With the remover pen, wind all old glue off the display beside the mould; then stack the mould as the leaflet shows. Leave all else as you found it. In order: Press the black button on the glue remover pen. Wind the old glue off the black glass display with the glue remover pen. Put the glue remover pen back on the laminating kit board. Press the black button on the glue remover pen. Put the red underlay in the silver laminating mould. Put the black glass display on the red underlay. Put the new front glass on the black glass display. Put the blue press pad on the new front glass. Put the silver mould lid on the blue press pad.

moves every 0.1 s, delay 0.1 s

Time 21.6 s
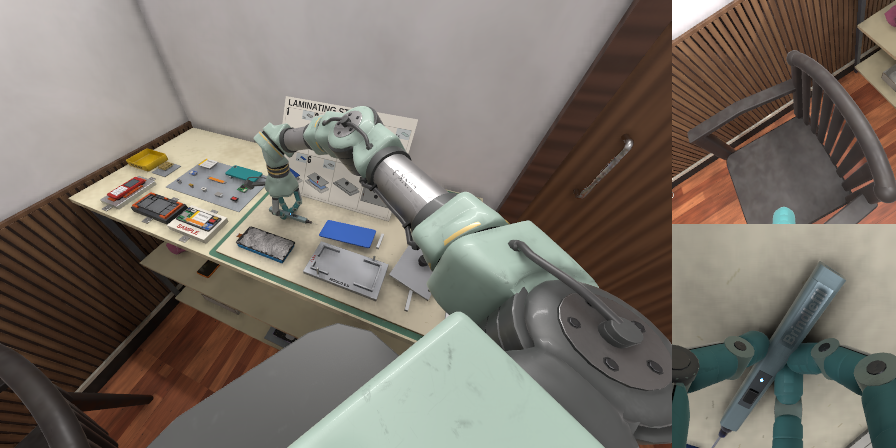C547 R461636392500600499539501592009t500481646i506507643m494507644e512553349 L354559230439558555557484581142t500582647i571459647m429459647e402505262 E467547

hold
hold
hold
hold
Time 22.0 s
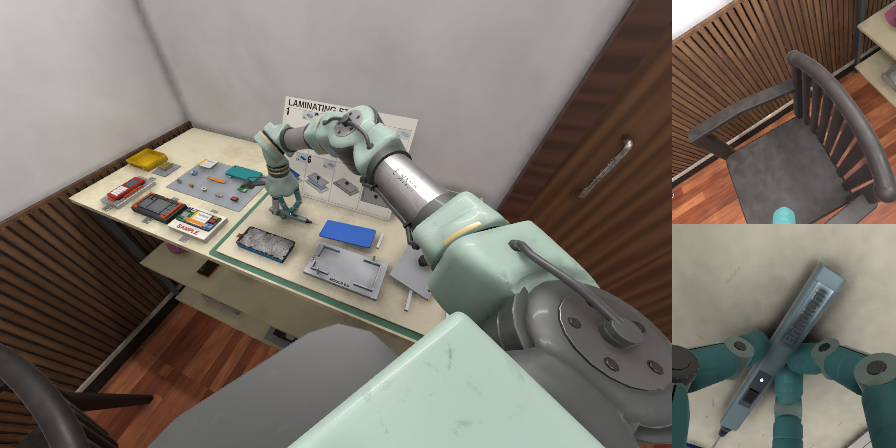C547 R461636392500600499539501592009t500481646i506507643m494507644e512552349 L354559230439558555557484581142t500582647i571459647m429459647e402505262 E467547

hold
R502487498
R501476497501502500500
R497470496504509499500
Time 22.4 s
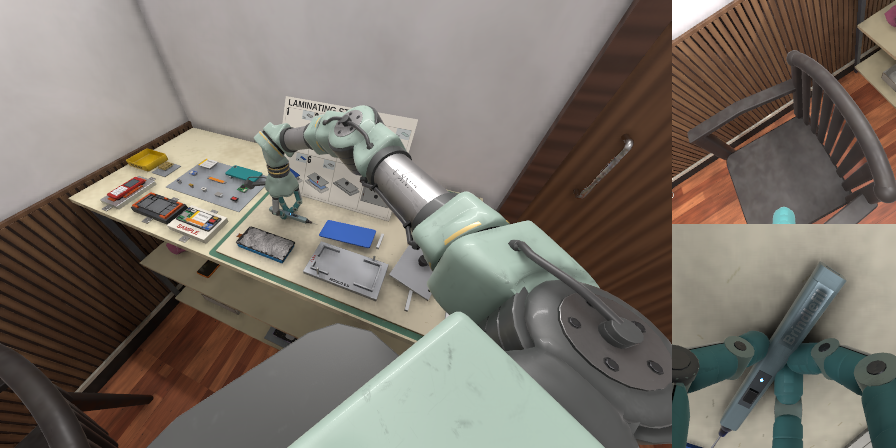C547 R461635392500600499539501592009t500481646i506507643m494507644e513550349 L354559230439558555557484581142t500582647i571459647m429459647e402505262 E467547

R493472494507518498500
R489477492510525497500e491486497
R487481491511529497500
R485484490512531498500
